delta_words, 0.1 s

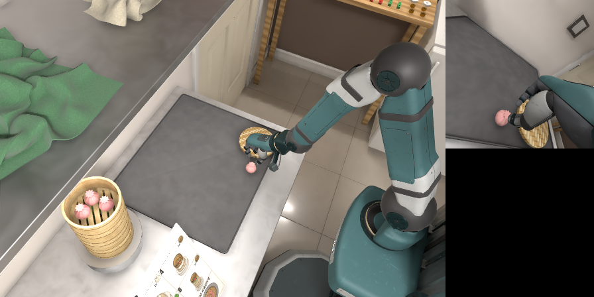R 165 938 646, -2 100 3, -71 -3 70, 11, tips 15 28 125, 15 65 126, 7 43 74. Base. Camera 1016, 5 81 59, 100 -7 0

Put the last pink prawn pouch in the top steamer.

R down 12 open 1t500499500i500501500m500500499 B500500500
